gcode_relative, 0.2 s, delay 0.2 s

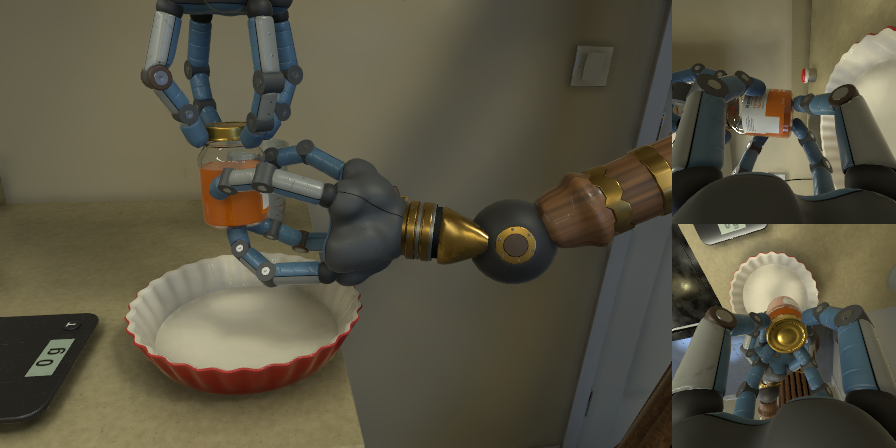R 739 -39 1146, 0 0 -100, -84 -54 0, 57, tips 0 -40 179, 47 0 179, 0 36 179, -32 0 179. L 733 -36 1053, 92 -39 0, -28 -65 -70, 62, tips 0 29 174, 53 6 177, -3 -52 177, -24 2 173. Camera 701 475 1229, -13 -93 -35, -99 13 2

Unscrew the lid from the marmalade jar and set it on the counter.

T1 G91 G1 X0.0 Y0.0 Z0.0 A0.0 B0.0 C0.0 S35.7
T1 M100 (thumb) 0.0 25.8 -14.6
T1 M100 (index) -36.5 0.0 -19.9
T1 M100 (middle) 0.8 -33.4 -22.8
T1 M100 (ring) 34.7 -0.2 -24.1
T2 G91 G1 X0.0 Y0.0 Z0.0 A0.0 B0.0 C0.0 S46.3
T2 M100 (ring) 0.0 -1.1 0.0
